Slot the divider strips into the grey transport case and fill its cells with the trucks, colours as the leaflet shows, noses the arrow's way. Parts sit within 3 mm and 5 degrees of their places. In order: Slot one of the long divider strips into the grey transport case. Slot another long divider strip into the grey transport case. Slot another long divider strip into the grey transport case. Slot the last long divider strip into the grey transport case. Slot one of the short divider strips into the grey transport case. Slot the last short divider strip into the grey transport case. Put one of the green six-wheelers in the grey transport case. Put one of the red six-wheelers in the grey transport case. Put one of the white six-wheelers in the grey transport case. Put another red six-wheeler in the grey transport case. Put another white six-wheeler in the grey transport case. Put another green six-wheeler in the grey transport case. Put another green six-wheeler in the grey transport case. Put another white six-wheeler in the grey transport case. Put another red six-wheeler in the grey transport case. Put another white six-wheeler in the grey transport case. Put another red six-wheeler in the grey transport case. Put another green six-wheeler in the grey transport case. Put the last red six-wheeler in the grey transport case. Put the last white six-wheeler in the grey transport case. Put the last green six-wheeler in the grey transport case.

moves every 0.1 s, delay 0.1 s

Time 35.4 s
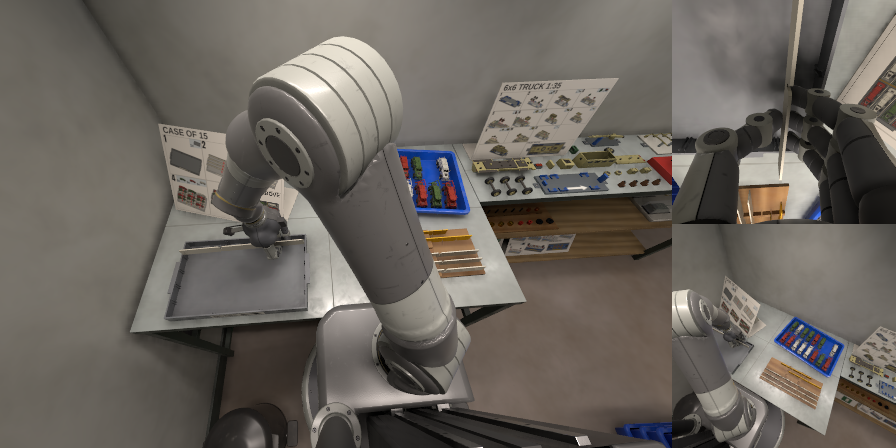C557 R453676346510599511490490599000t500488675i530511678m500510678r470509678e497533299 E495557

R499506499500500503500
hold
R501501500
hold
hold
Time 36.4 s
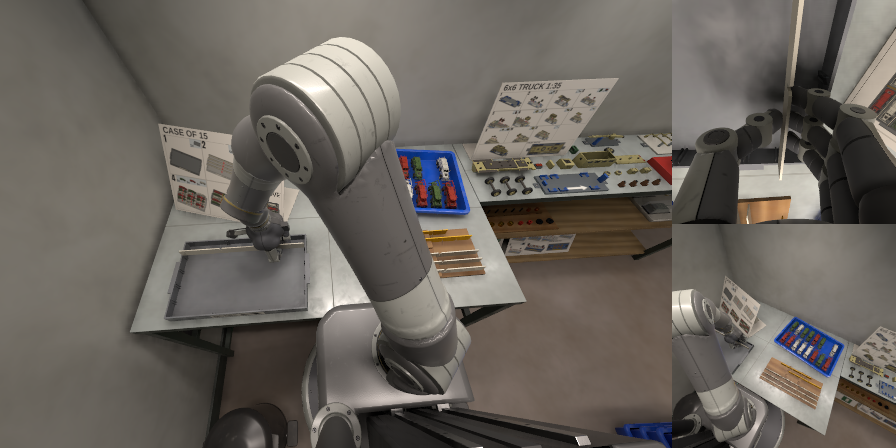C557 R453680345505599511489490599000t500488675i530511678m500510678r470509678e497533300 E495557

R500508500
R500509500
R501508500
R501505500
hold
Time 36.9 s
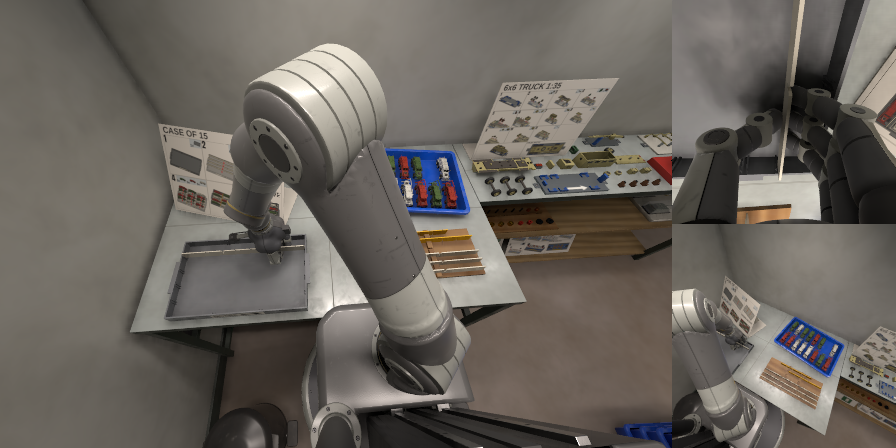C557 R453684345505599511489490599000t500488675i530511678m500510678r470509678e495535302 E495557

R500501500
hold
Rt500504499r500497499
Rt500501500i500499500m500499500r500499500
Rt500499500i500501500m500501500r500501500
Rt500498500i500502500m500502500r500502500
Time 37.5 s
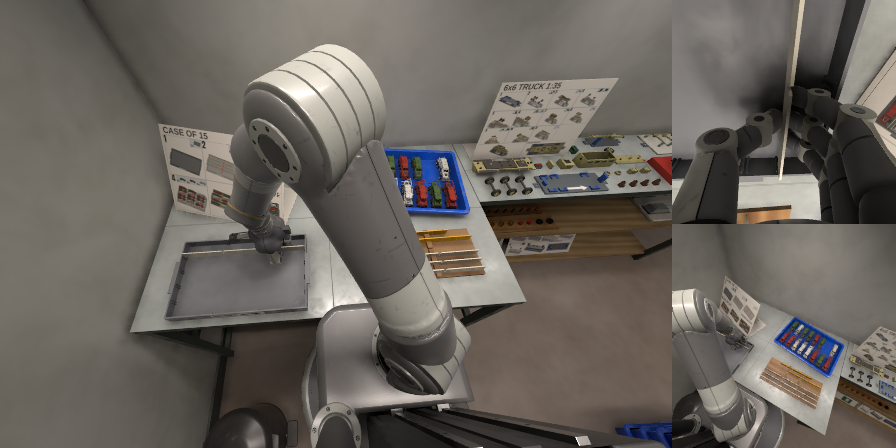C557 R453684345505599511489490599001t500487675i530512679m500511678r470510678e495535302 E495557

Rt500496500i500504500m500504500r500504500
Rt500496500m500504500
Rt500496500i500503500
Rt500496501
R500499500t500496501
R500490500t500496501
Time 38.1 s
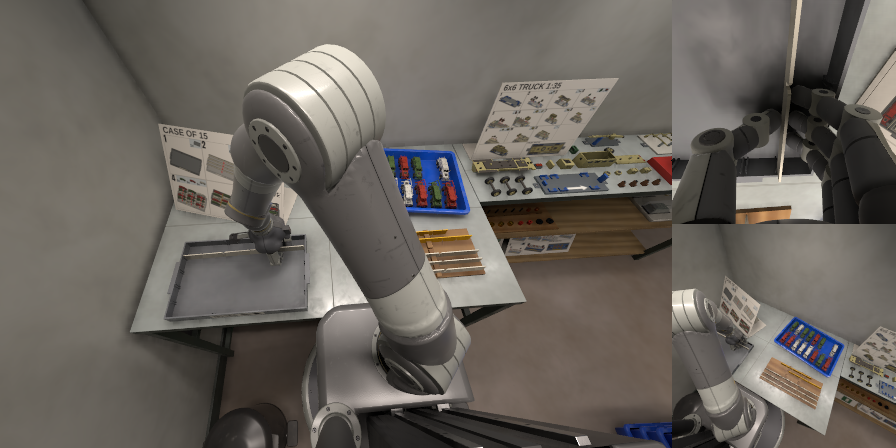C557 R453684345505599511489490599008t500484675i530515678m500515678r470513678e495535302 E495557

R501480500
R504473500t500500501m500501500r500502500
R509471499500502500500
R526475499500508500500t500501500
R543483499500514500500
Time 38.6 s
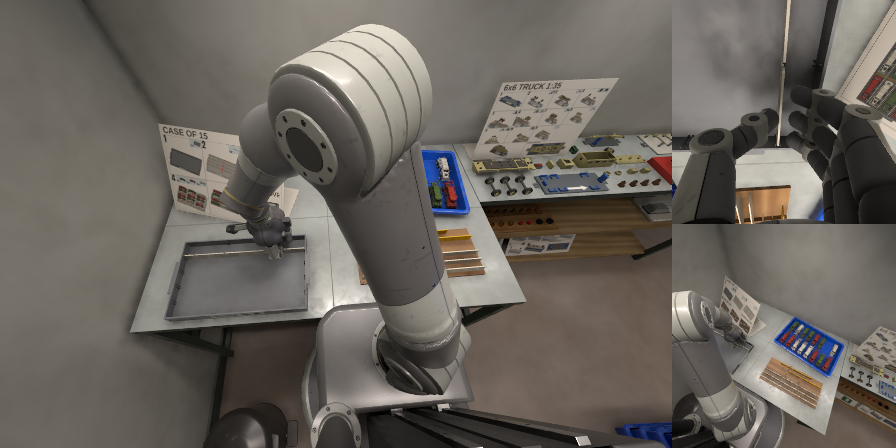C557 R459671345505599511494489599010t500482676i530516678m500516678r470515678e505528295 E495557

R545491499501523500500
R539496498501530500500
R534498498501532500500
R535498499501533500500
R536499499501533499500
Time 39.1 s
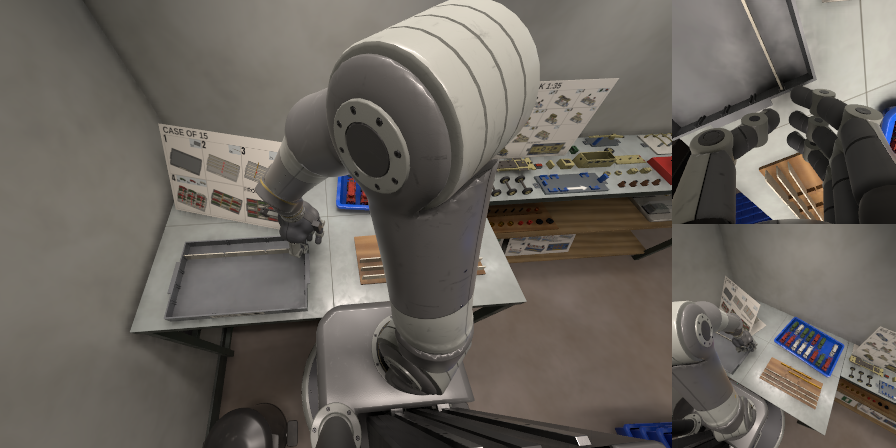C557 R481668344509599509547488588010t500483676i530516678m500516678r470515678e515524289 E495557

R535499499501533499500
R535499499501533499500
R536499499501533499500
R535499499501533499500
R535499499501533498500
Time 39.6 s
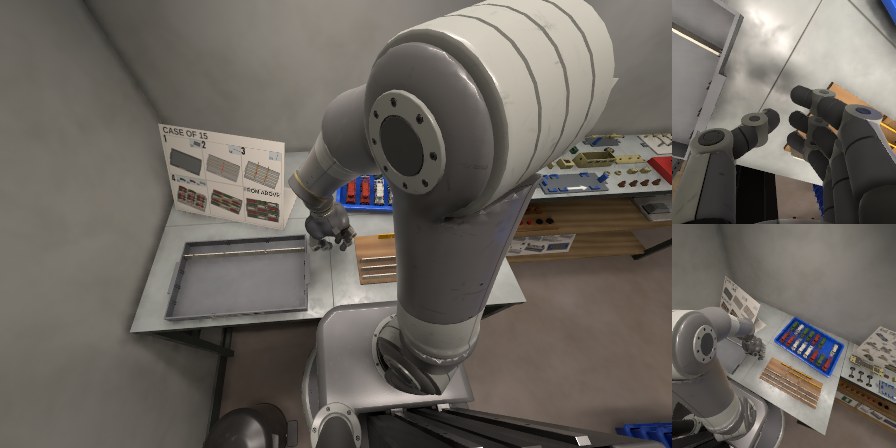C557 R501667343514599503590486541010t500483676i530516678m500516678r470515678e520522286 E495557

R535499499501532498500
R536499499501532498500
R536500499501533498500
R536500500500533498500
R536500500500532499500
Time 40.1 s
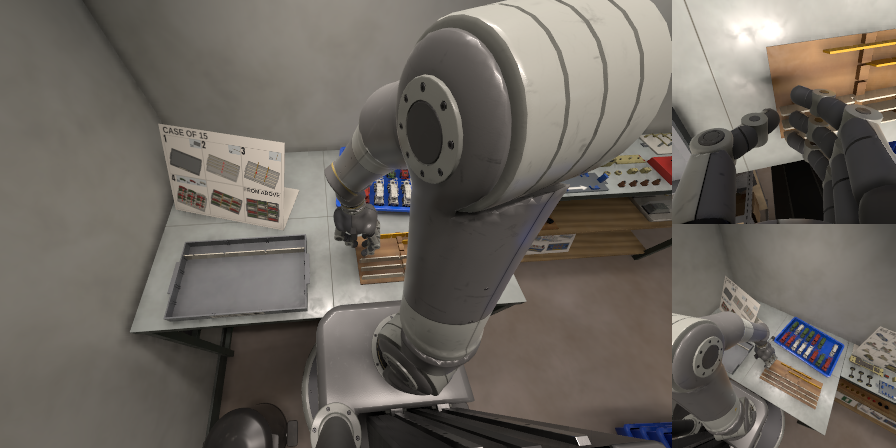C557 R521667343516599494596484479010t500483676i530516678m500516678r470515678e524522287 E495557

R536500500500532498500
R536501499500533498500
R535501499500533498500
R536501499500532498500
R536501499500532498500
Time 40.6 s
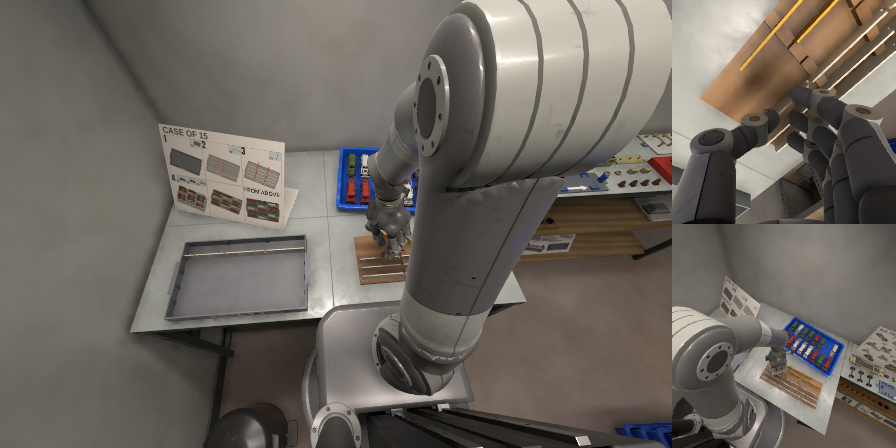C557 R541667342511598485565482426010t500483676i530516678m500516678r470515678e527522291 E495557

R536501499499533498500e498504515
R537502499499532499500
R538504499499528499500
R539506498499524499500
R530508499500515499500
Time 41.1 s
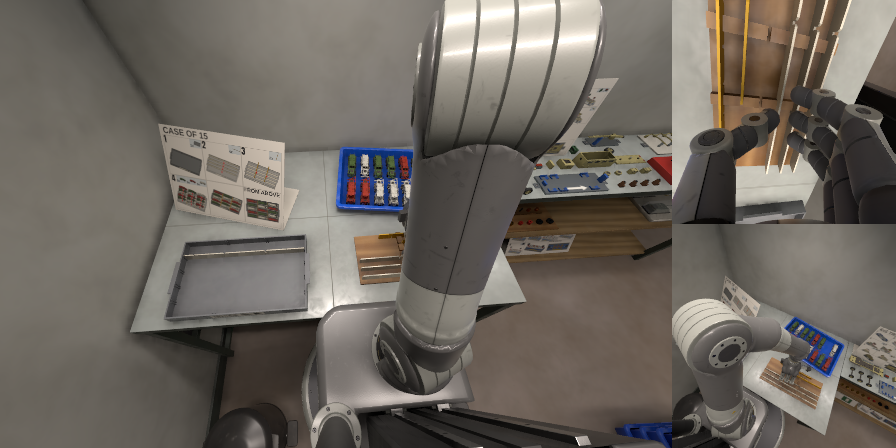C557 R562669341502598479514479403010t500483676i530516678m500516678r470515678e528525301 E495557

R518510499500505499500
R508507500
hold
R500500500
hold
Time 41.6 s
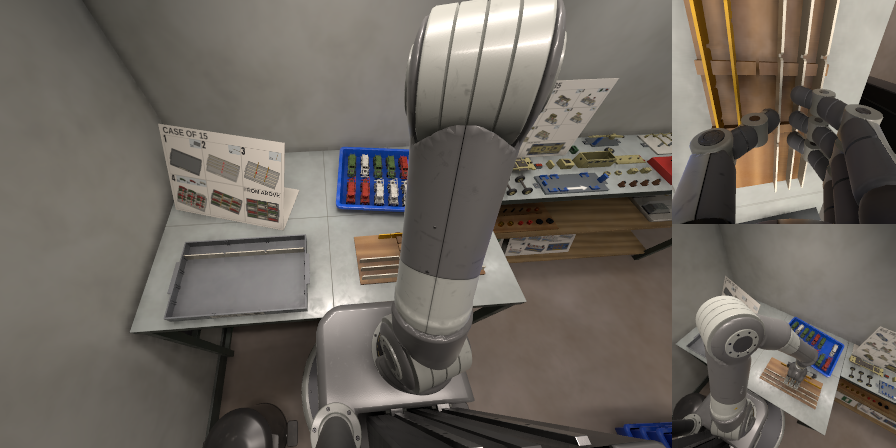C557 R567672341502598479509479403010t500483676i530516678m500516678r470515678e528527306 E495557

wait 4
R499500500
hold
hold
hold
R501505500500501500500
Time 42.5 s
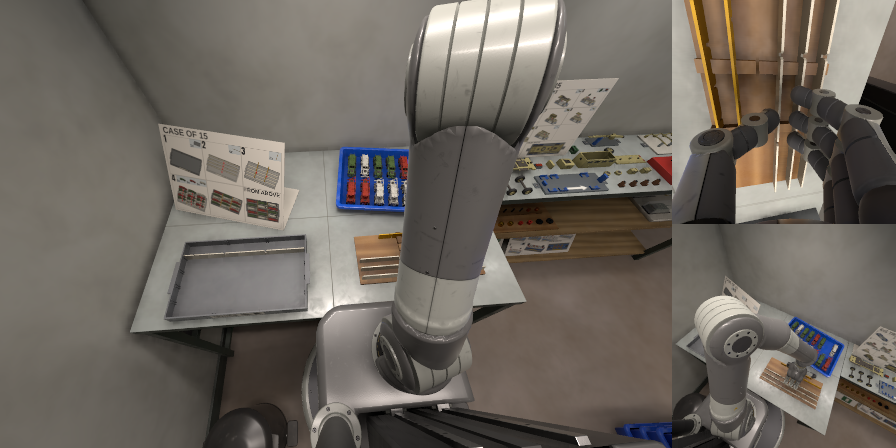C557 R566672341502598479509479403010t500483676i530516678m500516678r470515678e528527306 E495557

R501511501
R500515501
R500517500
R500515500
R500511500
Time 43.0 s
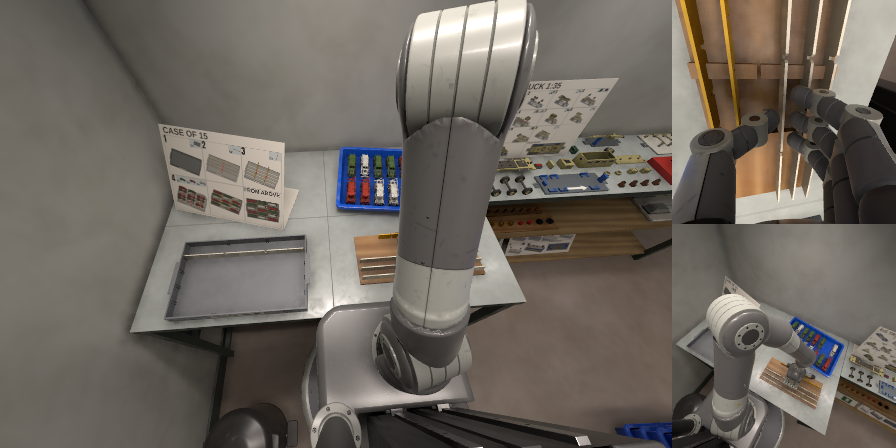C557 R567679341502598479508479403010t500483676i530516678m500516678r470515678e527531314 E495557

R500505500
hold
R500500500
hold
Rt500504501i500495500m500495500r500495500
Rt500504501i500494500m500494500
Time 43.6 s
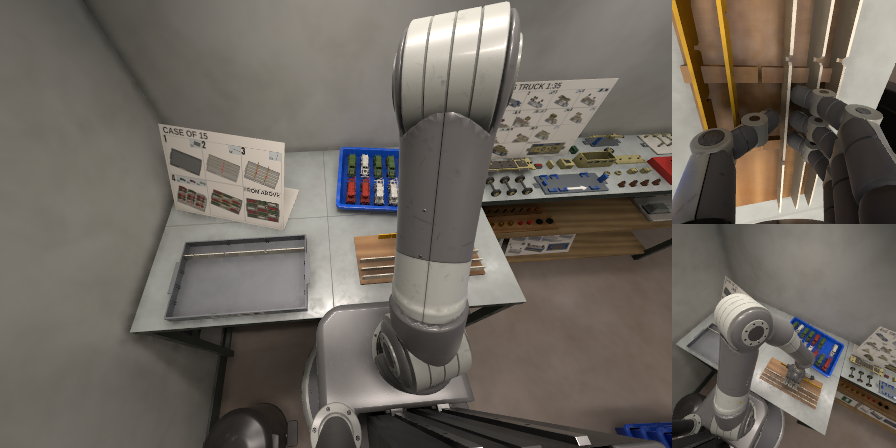C557 R566681341502598479508479403010t500483676i530516678m500516678r470515678e527532315 E495557

Rt500505500r500494500
Rt500506500i500494500m500494500r500494500
R500498500t500503499i500498499m500498499r500499499
R500490501t500505497i500497498m500498498r500498498
R499481502t500507496i500496498m500497498r500497498
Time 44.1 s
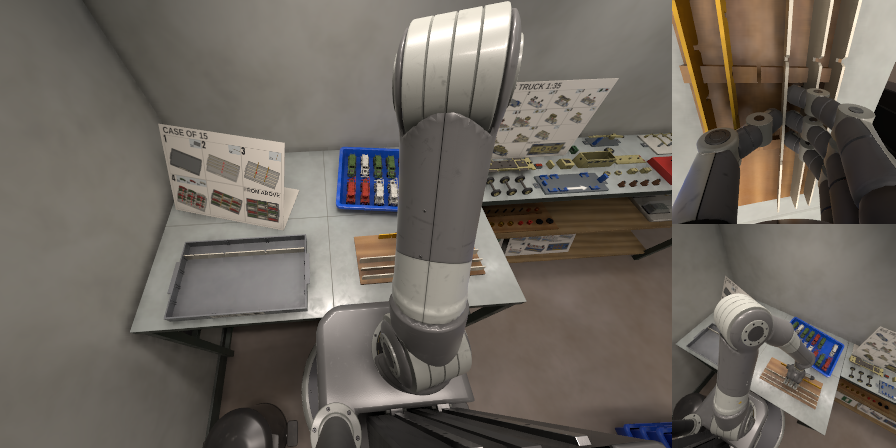C557 R566680341502598479509479403000t500487677i530510679m500510679r470510679e527531313 E495557

R497473502i500496498
R493468504t500507497m500496498r500496498
R481464505500497500500
R467461505500493500500
R458461505499486500500m500496499r500496499
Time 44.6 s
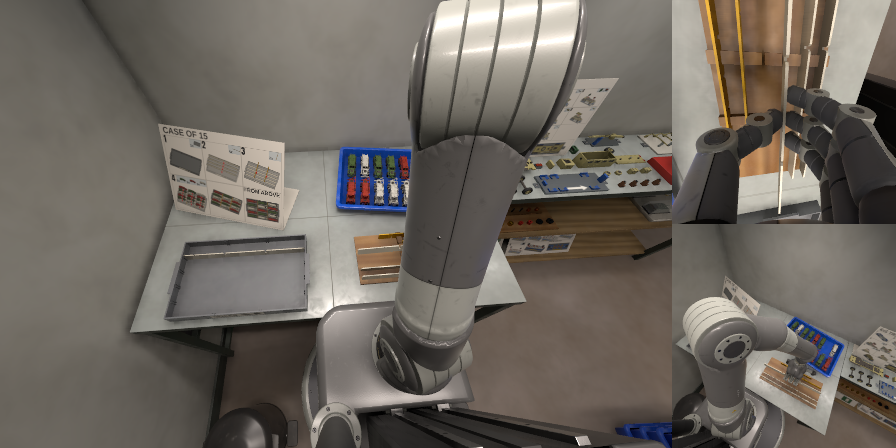C557 R560663343502598480512480403000t500488676i530510678m500510678r470510677e529523293 E495557

R454462505499478500500
R453463505500473500500
R452463505500470501500
R452464505500469501500
R452464506500469501500
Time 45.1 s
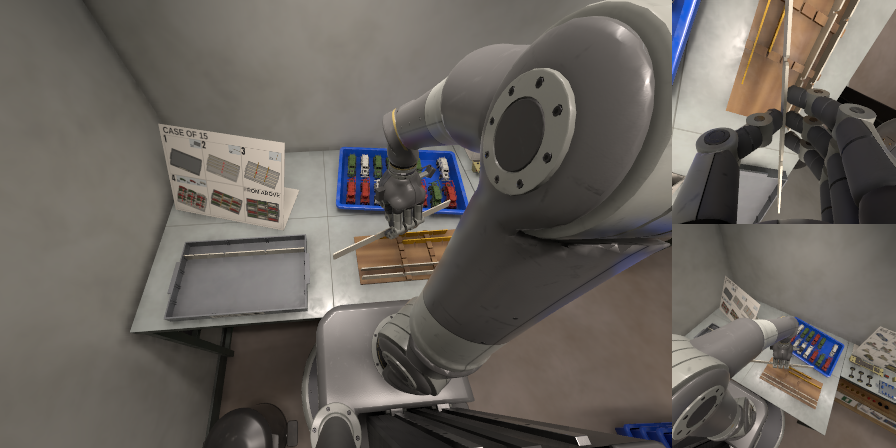C557 R535642347511598484554481418000t500488676i530510678m500510678r470510678e537519275 E495557

R452464505500469501500
R452464505500469501500
R452464505499470501500
R452464505499470501500
R450466504500469501500
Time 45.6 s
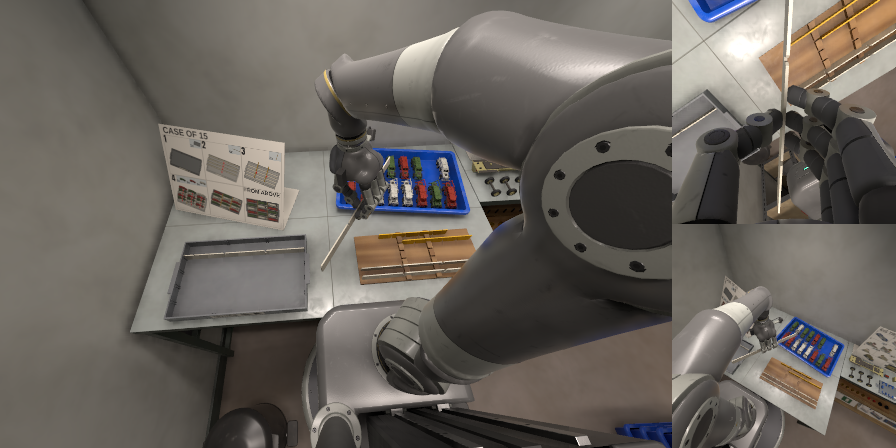C557 R509622350517598493591482462000t500488676i530510678m500510678r470510678e538519271 E495557

R448469503500469501500
R446475502499469501500
R444481500499470501500
R443490498500470501500
R443500495500470501500
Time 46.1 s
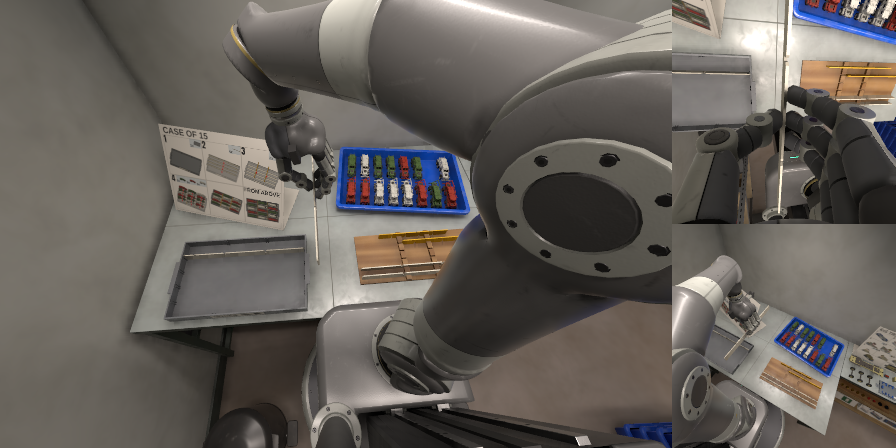C557 R480607351517599503597483519000t500488676i530510678m500510678r470510678e529519275 E495557

R445514492500469501500
R450526490499470502500
R457536488499470502500
R464543487500470502500
R469549485500470502500
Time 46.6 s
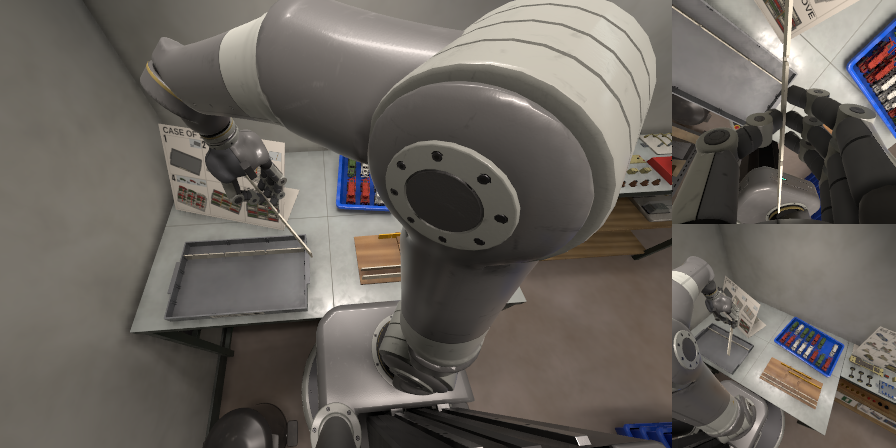C557 R452620346512599511570484570000t500488676i530510678m500510678r470510678e516522280 E495557

R473551484499470502500
R475552485499470501500e477507505
R476552486499470501500
R475552486499471502500
R477552486499473502500
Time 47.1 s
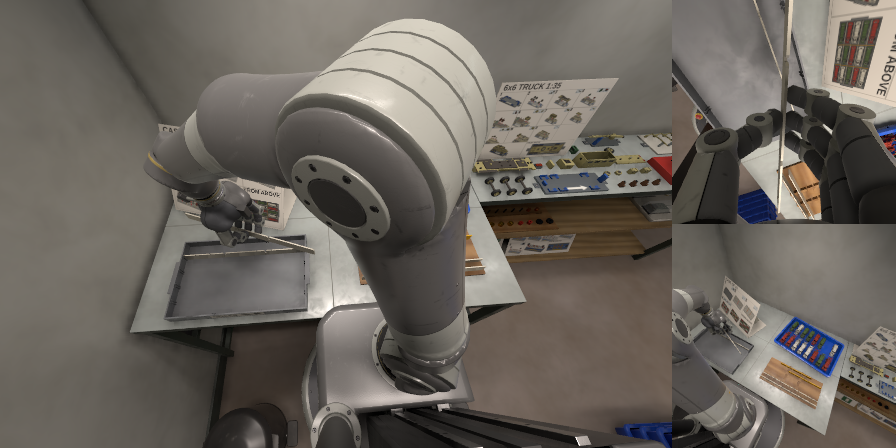C557 R436648337504599513519486597000t500488676i530510678m500510678r470510678e502527284 E495557

R479549487500480501500
R482543489500488501500
R489533493500494501500
R495522497
R499511499
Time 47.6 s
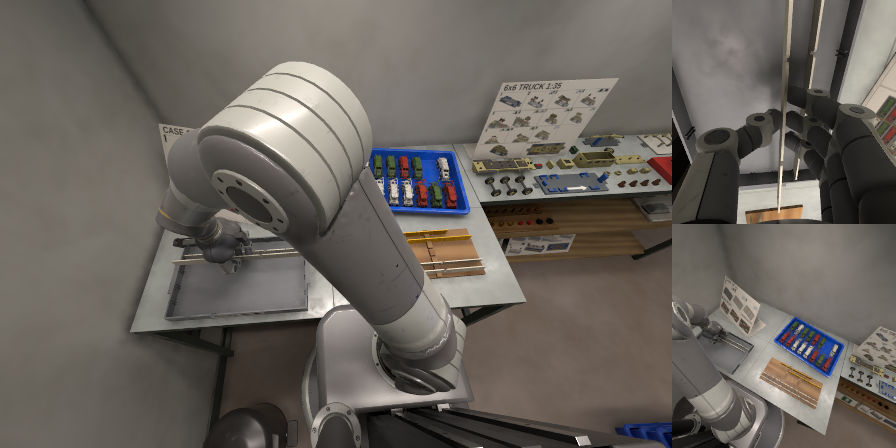C557 R426671332500599513492487599000t500488676i530510678m500510678r470510678e489534289 E495557

hold
R501500500
hold
hold
R501501500499500501500
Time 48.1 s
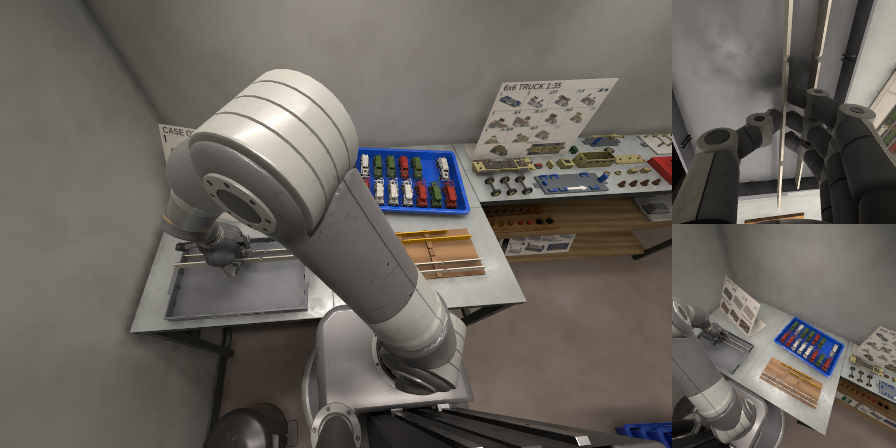C557 R426672332499599513492487599000t500488676i530510678m500510678r470510678e488534289 E495557

R501503499
R501504499498501500500
R501503499
R501503500
R501505499
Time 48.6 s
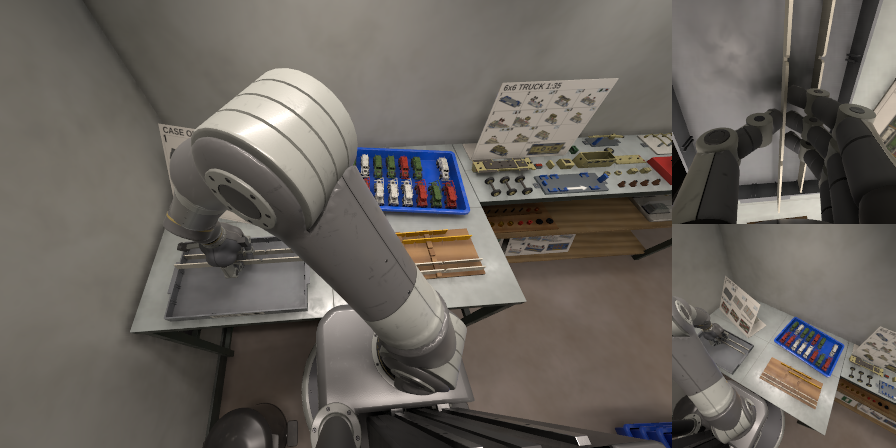C557 R426674331499599511493489599000t500488676i530510678m500510678r470510678e488535291 E495557

R500507500
R500508500
R500511500
R500513500
R500512500
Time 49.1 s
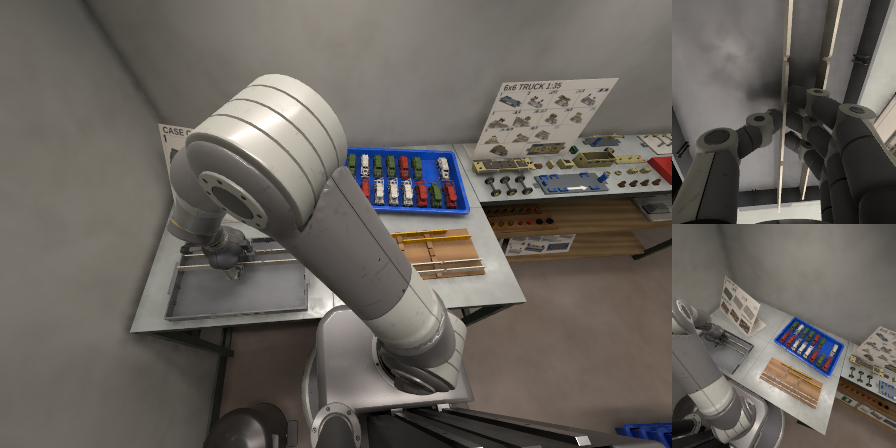C557 R426679331499599511493489599000t500488676i530510678m500510678r470510678e485537292 E495557

R500509500
R501505500
hold
hold
Rt500505498i500497499m500497499r500497499
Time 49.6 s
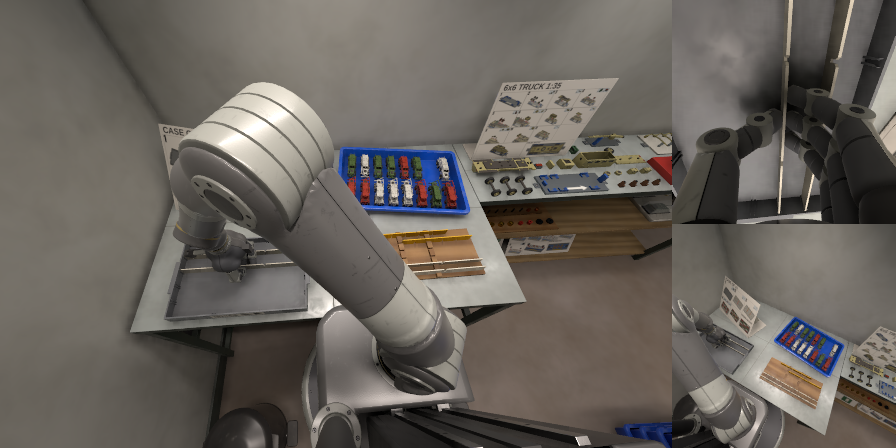C557 R426682331499599511493489599000t500488676i530510678m500510678r470510678e483539293 E495557

Rt500502500i500499500m500499500r500499500
Rt500499500i500501500m500501500r500501500
Rt500498500i500502500m500502500r500502500
Rt500497500i500504500m500504500r500504500
Rt500496500i500504500m500504500r500504500
hold
Ri500502500m500502500
R499498500
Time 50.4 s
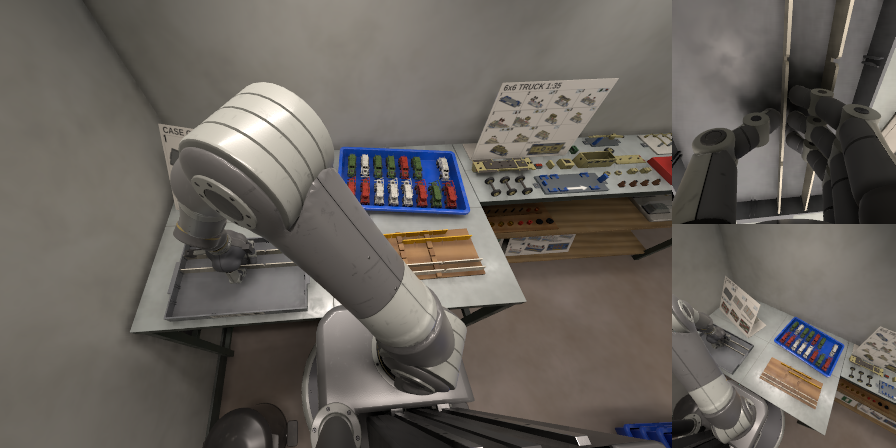C557 R426683331499599511493489599008t500483676i530514678m500515678r470515678e483539293 E495557

R499490500
R502481500
R513474500
R526473501500502500500
R540480501500512500500
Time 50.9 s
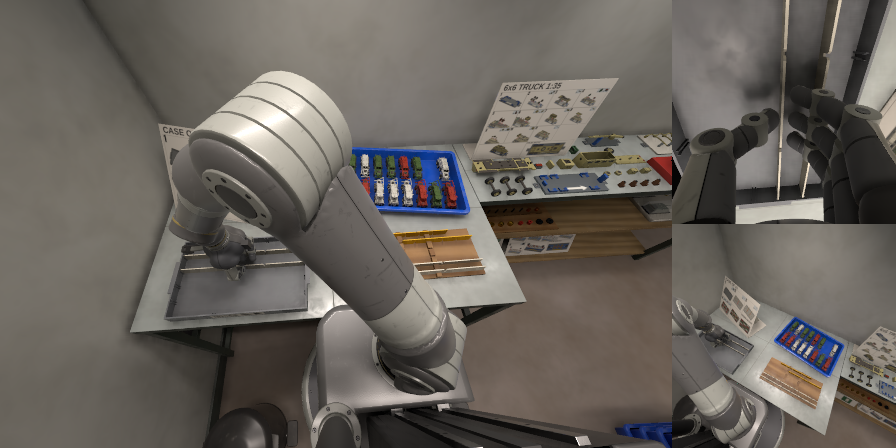C557 R430674331499599511494489599009t500483676i530515678m500515678r470515678e493532290 E495557

R549490501500522500500
R549496501501528499500
R546497501501531499500
R544498500501532499500
R544499501501532499500
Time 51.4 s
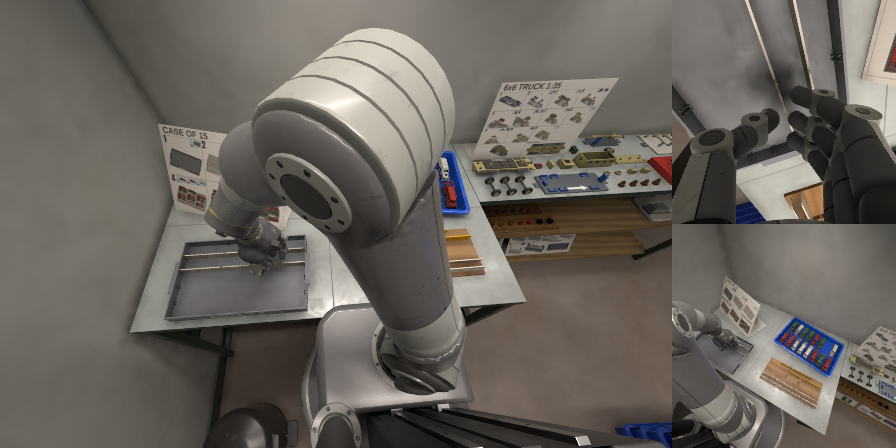C557 R456669332504599512540488591009t500483676i530515678m500515678r470515678e505525283 E495557

R543498502500532498500
R543498502500533498500
R544499501501533498500
R544499501501532498500
R543498502500532499500
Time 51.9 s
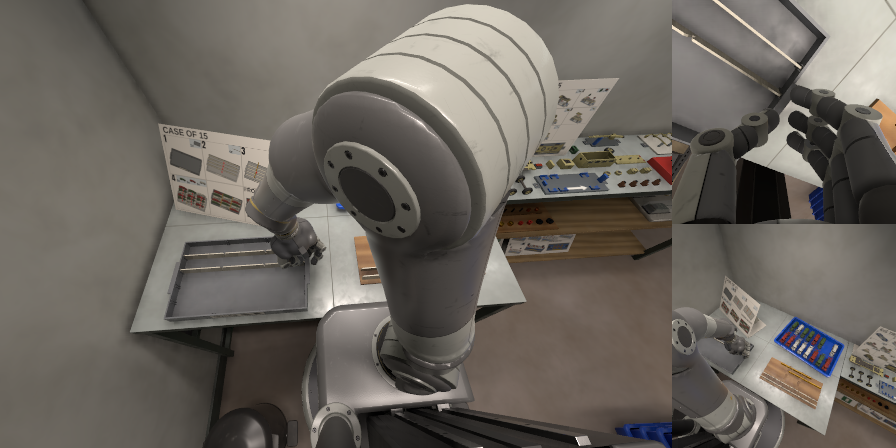C557 R480668332512599508585486550009t500483676i530515678m500515678r470515678e514522281 E495557

R543499502500532498500
R544499502500532498500
R544499502500532498500
R544499502500532498500
R544500502500532498500
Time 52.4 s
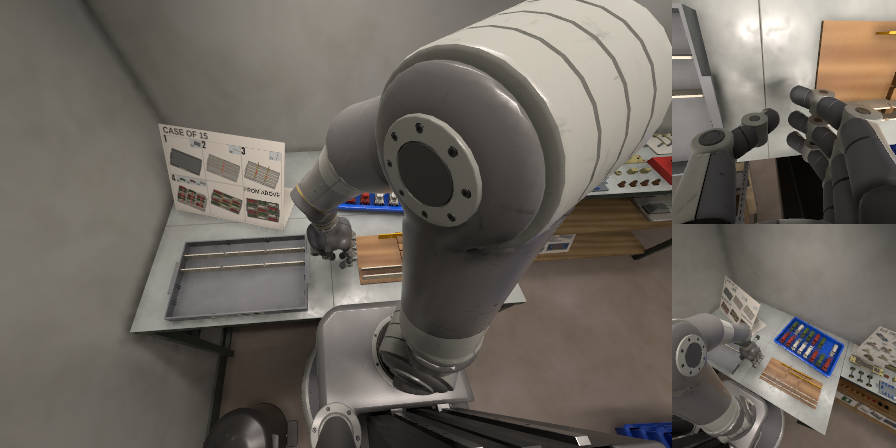C557 R505667333515599498598484490009t500483676i530515678m500515678r470515678e523521281 E495557

R543500502500532498500
R544500502499532498500
R544500501499532498500
R544501502500532498500
R544501502499532499500
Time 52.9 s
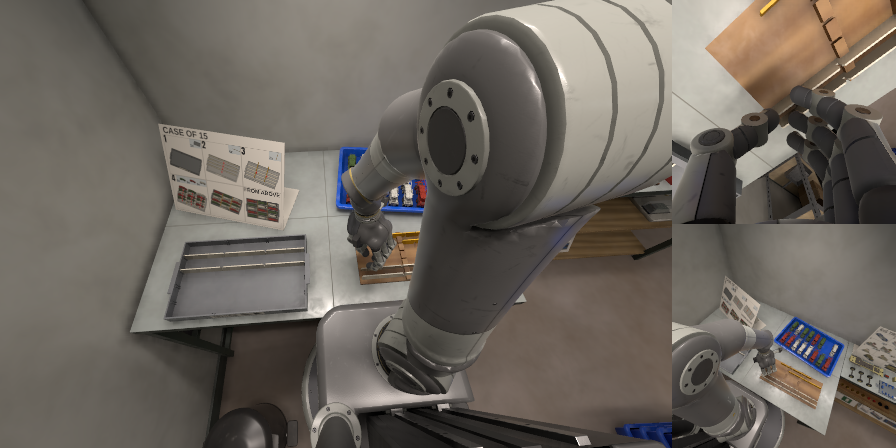C557 R529667334513598488573482434009t500483676i530515678m500515678r470515678e527521283 E495557

R544501502499531499500
R545501502499531498500e495504517
R545501502499531498500e493506521
R545503502499527499500
R545506502499520499500
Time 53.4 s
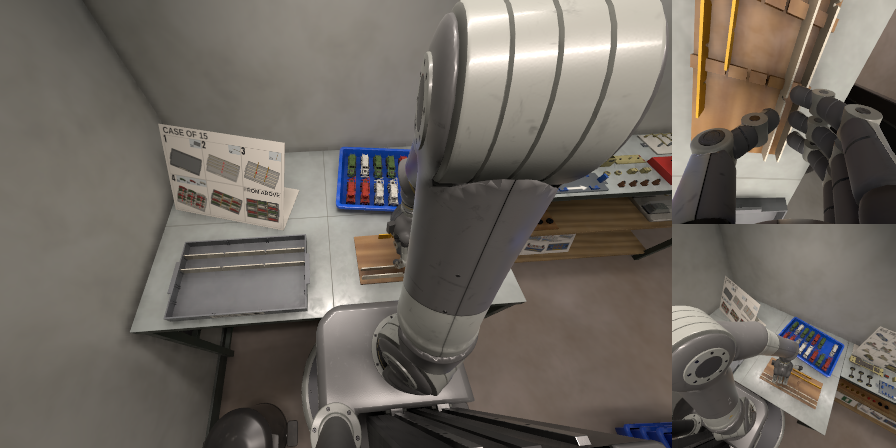C557 R554668335504598480522480405009t500483676i530515678m500515678r470515678e526523294 E495557

R533509501500511499500
R519510500
R508506499
R502502500
R500500500500500500500
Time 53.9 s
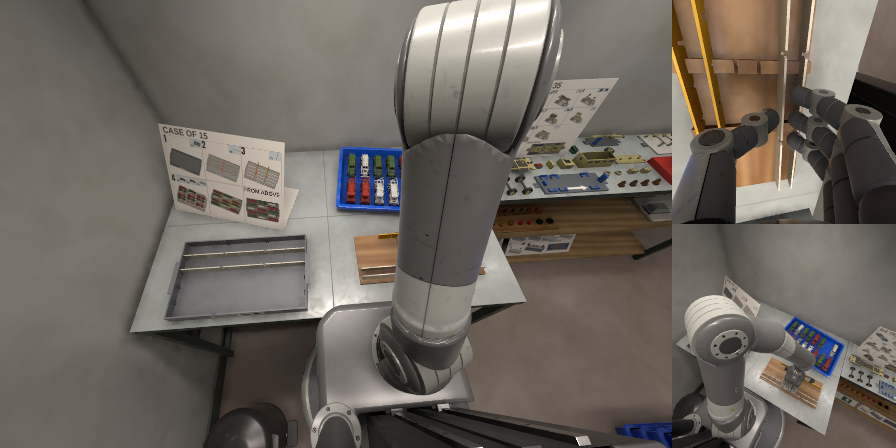C557 R567672335502598479508479403009t500483676i530515678m500515678r470515678e525526303 E495557

hold
hold
R500505500
R500511499
R500516499
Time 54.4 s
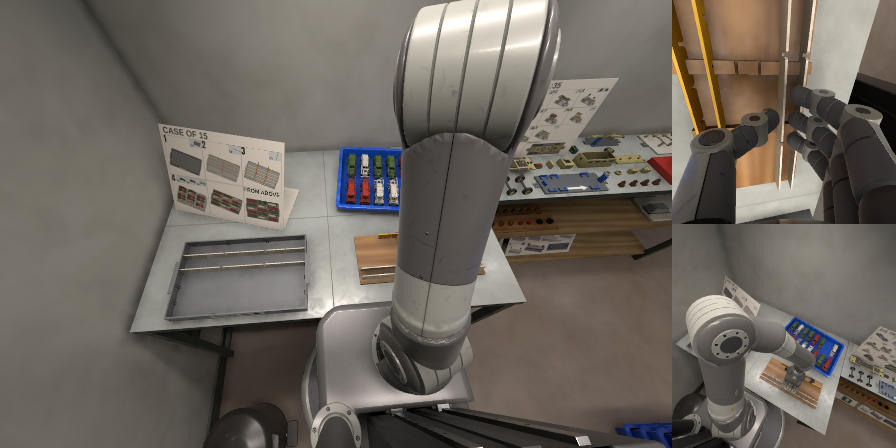C557 R567673335502598479508479403009t500483676i530515678m500515678r470515678e525528306 E495557

R501517499
R500514499500499500500
R500511500
R500506500
hold
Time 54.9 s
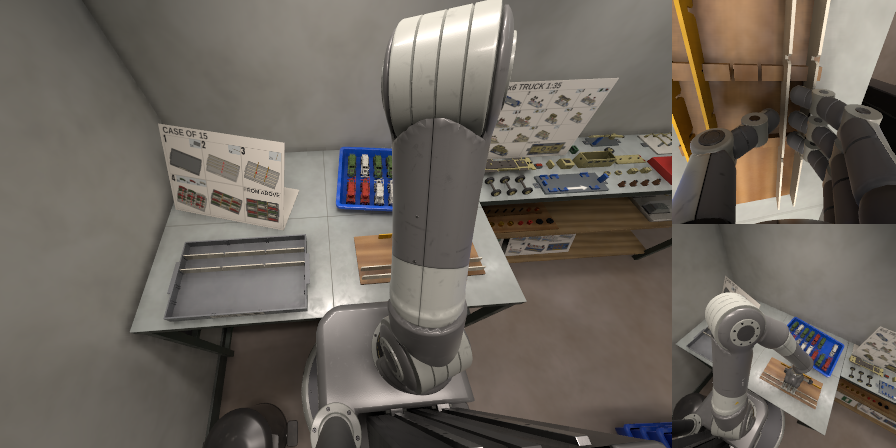C557 R567681334502598479509479403009t500483676i530515678m500515678r470515678e525531313 E495557

hold
hold
hold
hold
Rt500505500i500495500m500495500r500495500
hold
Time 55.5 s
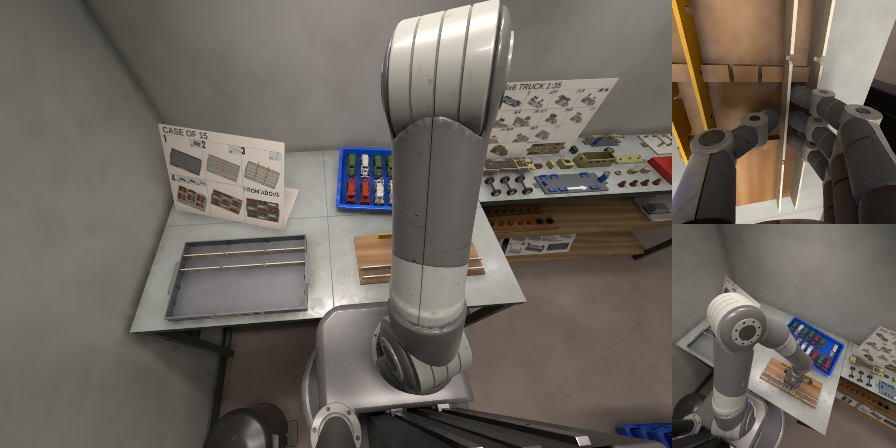C557 R567681334502598479509479403008t500483676i530515678m500515678r470514678e525531313 E495557

Rt500505500i500494500m500495500r500495500
Rt500505500i500494500m500494500r500494500
R500499500t500502499i500499499m500499499r500499499
R500491501t500504498i500498499m500498499r500498499
R500481502t500507497i500497498m500497498r500497498
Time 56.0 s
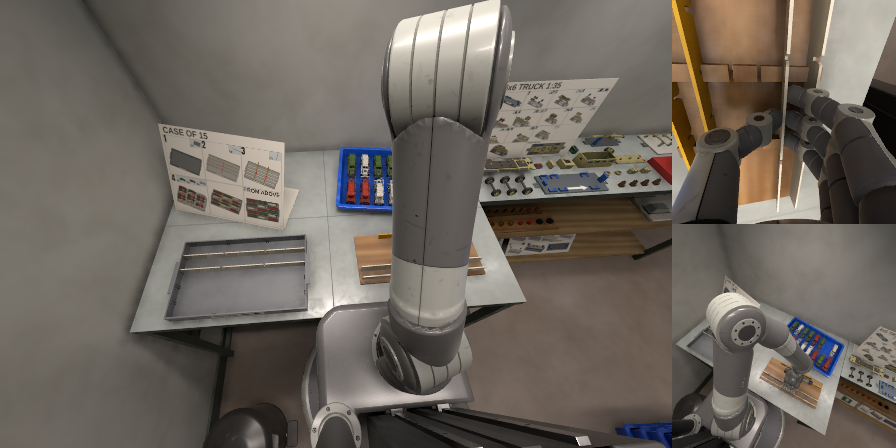C557 R567680334502598479509479403000t500487676i530511679m500510678r470510678e524530311 E495557

R498472503t500507496i500496498
R495467505t500508497i500495498m500495498r500496498
R486460508500497500500
R476455511500493500500r500495498
R469453513500486500500
